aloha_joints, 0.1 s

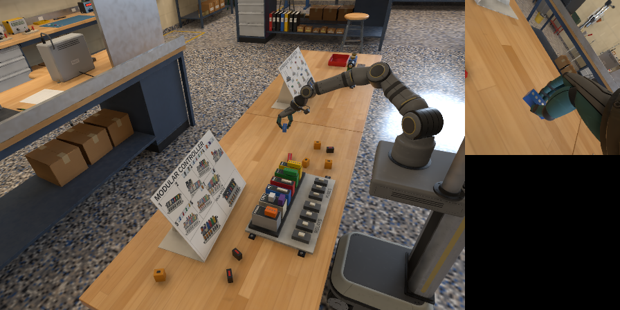R joints 52 64 48 73 -26 30 -36, 615 -149 90, 1 0 -100, 94 35 1, 14, tips 14 25 104, 16 52 105, 3 51 105. Torso joints 582. Base. Camera 234 1105 889, 39 -70 -60, -89 -44 -7
[0.905, 1.122, 0.842, 1.277, -0.445, 0.516, -0.628, 0.17, 0.014, 0.025, 0.104, 0.016, 0.052, 0.105, 0.003, 0.051, 0.105, 0.582, 0.000, 0.000, 0.000]

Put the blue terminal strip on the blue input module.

[0.938, 1.020, 0.950, 1.459, -0.432, 0.551, -0.703, 0.00, 0.016, 0.049, 0.094, 0.016, 0.036, 0.099, 0.004, 0.042, 0.101, 0.582, 0.000, 0.000, 0.000]
